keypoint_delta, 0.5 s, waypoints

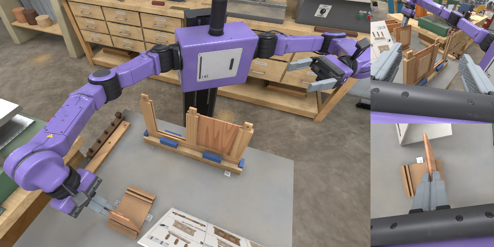R -220 527 136, 39 91 -15, -36 0 -93, 4. L 354 348 468, -97 7 -22, -22 0 98, 94. Base. Camera 752, 0 78 63, 100 1 0

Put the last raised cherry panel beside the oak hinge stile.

R561339628499500495502500504 L501500501498500504500500495 B500500500
